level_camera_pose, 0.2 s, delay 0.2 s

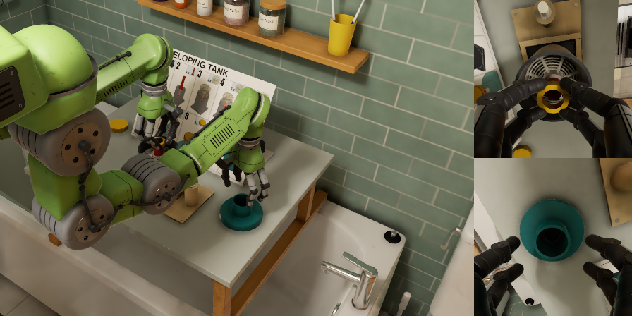R 59 881 974, 0 100 0, -61 0 79, 74, tips 18 -45 147, 18 45 147, -18 45 147, -18 -45 147. L -169 802 1067, 0 100 0, -67 0 -74, 14, tips 19 14 146, 18 -15 146, -18 -15 146, -18 15 145. Base. Camera 973, 3 62 78, 100 -5 0
R515720494500600500439500579074t500500500i500500500m500500500r500500500 L458700517500600500433500426014t500500500i500500500m500500500r500500500 B500500500

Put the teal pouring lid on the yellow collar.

R514726493500600500439500579050t500512500i500487500m500487500r500513500 L457702517500600500433500426000t499490496i501513495m501514494r501487495
